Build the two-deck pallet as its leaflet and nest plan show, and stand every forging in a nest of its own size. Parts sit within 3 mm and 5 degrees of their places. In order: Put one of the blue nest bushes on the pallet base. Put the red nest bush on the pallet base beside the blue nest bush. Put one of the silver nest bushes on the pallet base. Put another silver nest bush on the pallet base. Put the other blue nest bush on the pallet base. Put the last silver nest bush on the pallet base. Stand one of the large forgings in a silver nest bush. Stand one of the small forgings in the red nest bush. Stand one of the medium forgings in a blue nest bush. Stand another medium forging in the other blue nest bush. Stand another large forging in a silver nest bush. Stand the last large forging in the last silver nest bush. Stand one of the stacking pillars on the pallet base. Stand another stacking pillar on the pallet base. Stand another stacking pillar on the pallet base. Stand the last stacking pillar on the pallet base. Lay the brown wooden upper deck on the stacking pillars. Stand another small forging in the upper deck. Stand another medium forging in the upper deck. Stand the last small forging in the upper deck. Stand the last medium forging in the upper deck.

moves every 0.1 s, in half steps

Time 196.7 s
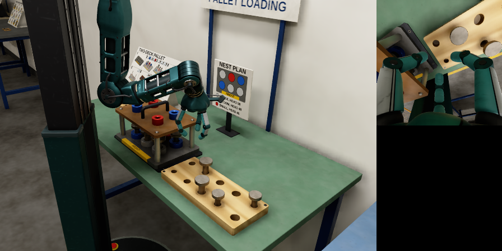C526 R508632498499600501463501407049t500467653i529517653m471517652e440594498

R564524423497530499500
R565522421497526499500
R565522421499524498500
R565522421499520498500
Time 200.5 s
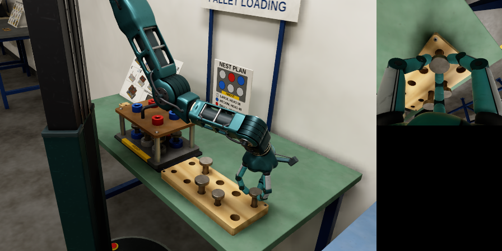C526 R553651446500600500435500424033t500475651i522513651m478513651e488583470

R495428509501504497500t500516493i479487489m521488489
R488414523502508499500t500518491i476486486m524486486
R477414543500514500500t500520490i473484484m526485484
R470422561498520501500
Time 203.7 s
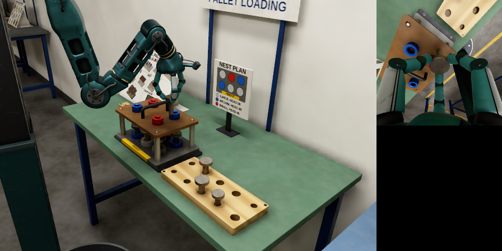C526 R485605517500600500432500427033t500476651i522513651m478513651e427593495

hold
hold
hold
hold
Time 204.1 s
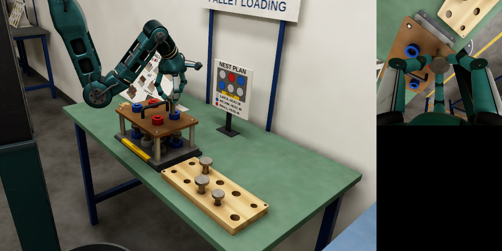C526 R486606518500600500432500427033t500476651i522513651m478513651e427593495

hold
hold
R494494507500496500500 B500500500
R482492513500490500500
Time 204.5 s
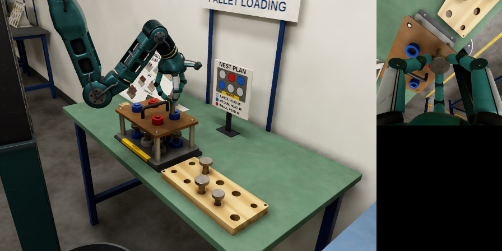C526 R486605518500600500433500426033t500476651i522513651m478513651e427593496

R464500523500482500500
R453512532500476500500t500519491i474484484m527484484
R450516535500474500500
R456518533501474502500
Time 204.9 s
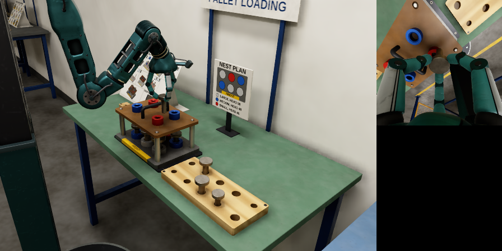C526 R477607524500600500445500416033t500476651i522513651m478513651e421594495

R468520525501480502500
R481520515500488500500
R491512504
hold
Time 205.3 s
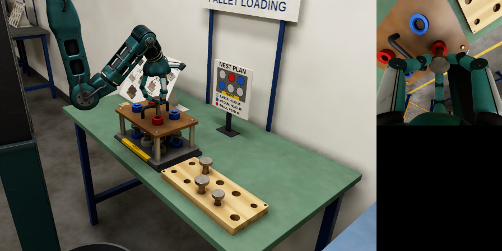C526 R472611528500600499454500411033t500476651i522513651m478513651e416595494

R500500500
hold
R500500500501500502500
R500504500502500504500
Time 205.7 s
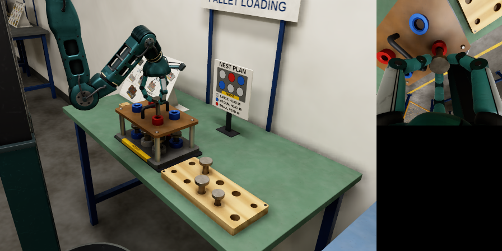C526 R472611528500600500454500411033t500476651i522513651m478513651e416595494

R500508500502500504500
R500512500
R500514500
R500516500
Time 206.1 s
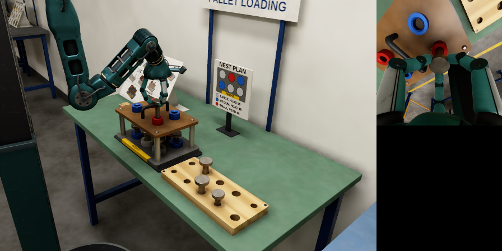C526 R472614528498600501454499411033t500476651i522513651m478513651e415595494

R498520501
R498522501i474483484
R500522500
R499518498
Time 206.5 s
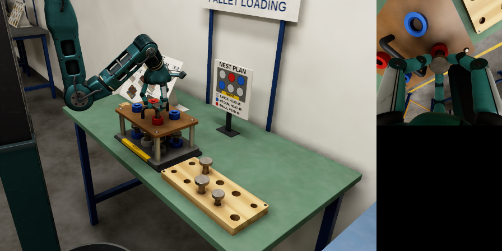C526 R472619528498600500454499411033t500476651i522513651m478513651e412595493

R500510500t500519492i474483484
R500504500i474483484m527484483
Ri474483484
Ri474483484
Rt500519491i474483484
Rt500515494i480487489m521487489
Rt500505498i493495497m507495497
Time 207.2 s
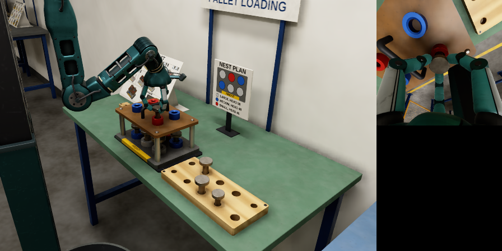C526 R472620528498600501454500411033t500476651i522513651m478513651e411595492

Rt500499500i501500500m499500500
R500498500t500499500
R500496500t500498500i501501500m499501500
R500488500t500498500i501501500m499501500
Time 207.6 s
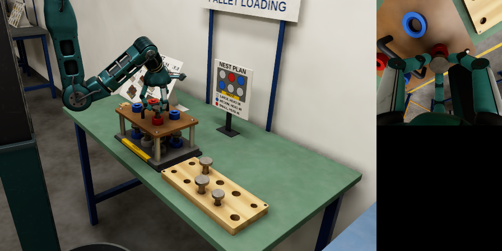C526 R472620528498600501454500411038t500473652i524514652m476514652e411595492

R503480497501500497500t500494500i505503500m495503500
R514474487t500491500i507504500m493504500
R530474474499500498500
R549494458t500496501i504502501m496502501
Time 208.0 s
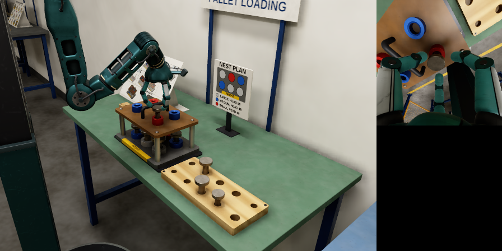C526 R475615525500600501454501411053t500465652i530517652m470517652e415595493

R562520446
R564542443
R561554445t500499500
R558558448
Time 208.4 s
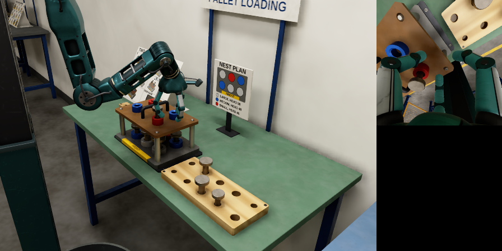C526 R488623514499600501454500411057t500463653i532518653m468519653e422594493

R558558448
R562554446
R563548444
R564544443
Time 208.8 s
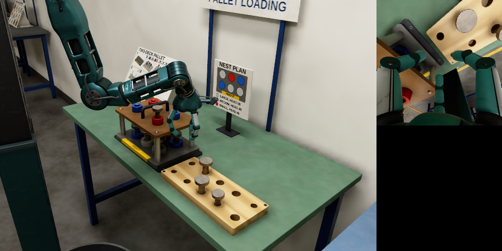C526 R501634502499600501454500411057t500463653i532518653m468519653e430593491

R564542443
R556540449
R545536458
R532530473
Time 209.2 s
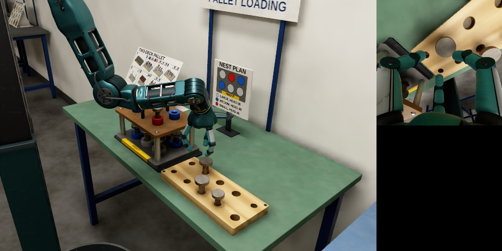C526 R513643491499600501454500411057t500463653i532518653m468519653e441589487

R519522483
R508512492
hold
R500500500
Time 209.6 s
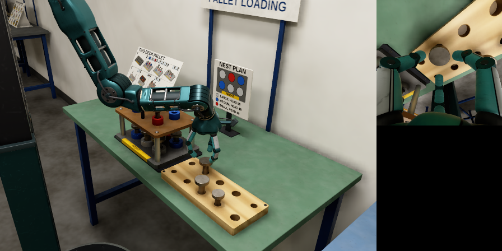C526 R516646489500600501454500411057t500463653i532518653m468519653e443588486

hold
R500502500
R503510501
R503520501
R503524501
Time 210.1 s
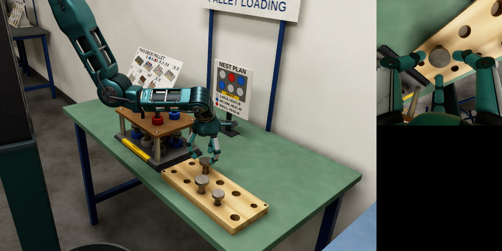C526 R516648489499600500454500411057t500463653i532518653m468519653e444588486

R500526500499500498500
R500520500
R500514500
R500506500
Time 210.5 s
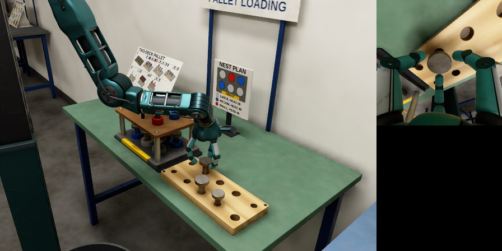C526 R517653489500600500454500411057t500463653i532518653m468519653e444588486

R500502500
hold
hold
Rt500503500i497498500m503498500
Rt500509500i495497500m508496500
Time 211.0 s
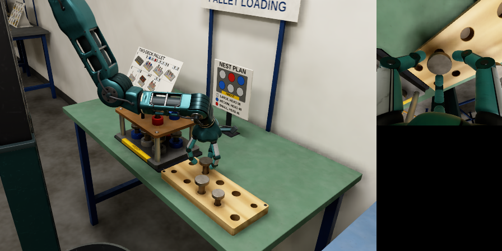C526 R517653489500600500454500411056t500463653i531518653m469518653e444588486

Rt500511500i495497500m506496500
Rt500505500i495497500m505497500
Ri498499499m502499499
Rt500509496i487493495m512493495
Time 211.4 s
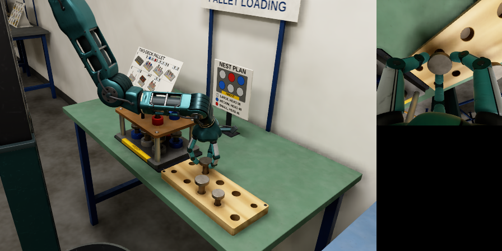C526 R517653489500600500454500411045t500470653i527516653m474515653e444588486

Rt500518492i478487489m522487489
Rt500523490i473484486m527484486
R500498500t500523490i472484485m527484485
R500488500t500523489i471483484m528484484
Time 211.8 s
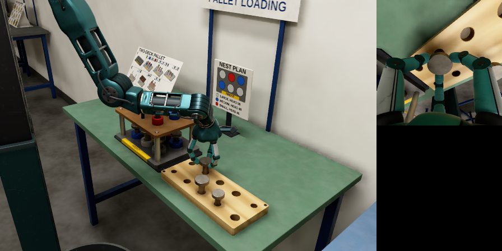C526 R517653489500600500454500411041t500472652i526515652m476514652e444588486

R498474501
R496456502t500523490m527484485
R494440505
R484426509
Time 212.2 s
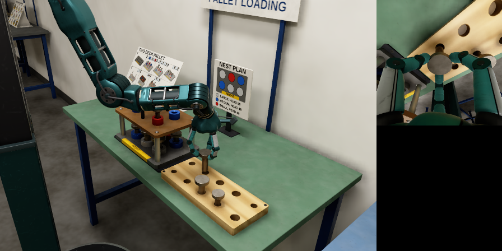C526 R516643490501600500454500411041t500472652i526515652m476514652e442589486

R472418515501498502500
R452420526501494502500
R438426534500492500500
R426436540498492501500
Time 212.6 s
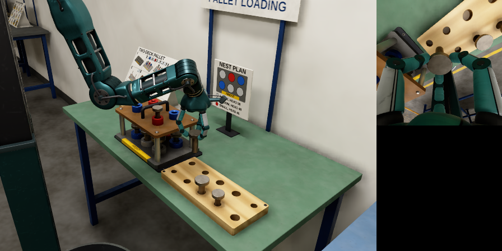C526 R505627495501600500458500409041t500472652i526515652m476514652e436591488

R420442542499494503500
R417448546501494502500
R416454546501494502500
R414460547501492502500
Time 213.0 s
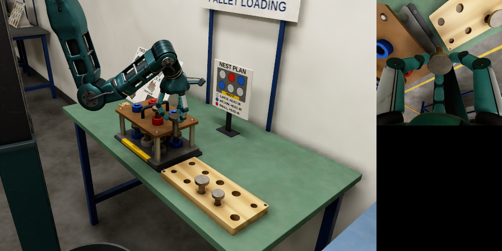C526 R487616505500600500462500408041t500472652i526515652m476514652e426594491

R412466548501490502500
R408474550501488502500
R408482550501484502500
R414492553501478502500
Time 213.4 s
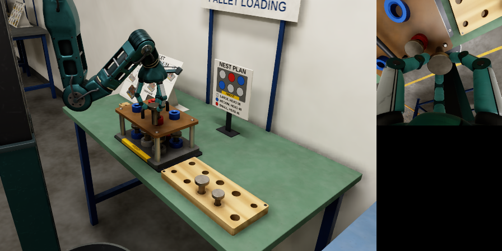C526 R468612515500600499472500404041t500472652i526515652m476514652e413595492

R423498558501470502500
R435504562501466502500
R445508564501466502500
R447506572503468501500
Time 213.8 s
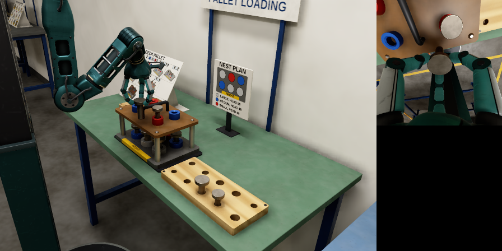C526 R454613528500600499495499400041t500472652i526515652m476514652e405595490

R446498581503474501500
R462484591501490502500
R480472597501506502500
R496468589503516501500
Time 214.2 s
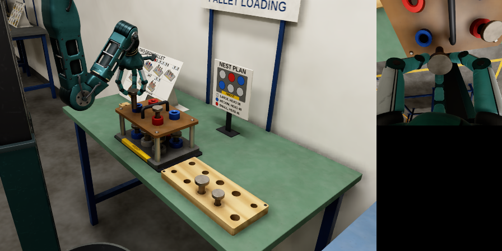C526 R446609547500600499500499400041t500472652i526515652m476514652e411595493

R506474576503518501500
R508492551502514499500
R504508529502508499500
R501510508
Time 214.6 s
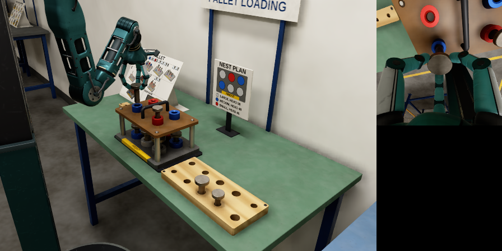C526 R448609557500600499491499400041t500472652i526515652m476514652e416595500

R500502500
hold
hold
R499504503
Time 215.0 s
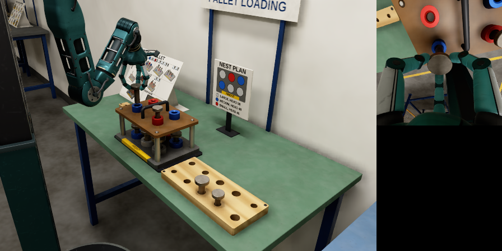C526 R448609557500600500491500400041t500472652i526515652m476514652e416595499

R497510503
R496514502
R497514499
R499516498
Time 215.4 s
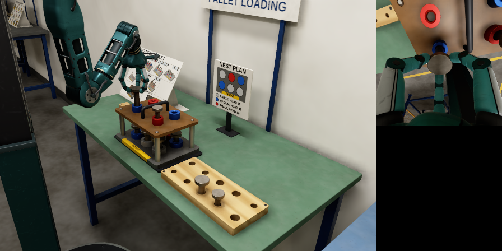C526 R447613557500600500491500400041t500472652i526515652m476514652e415595498

R502520499
R502522499i472482484
R500522500i472482484
R498516501i472482484
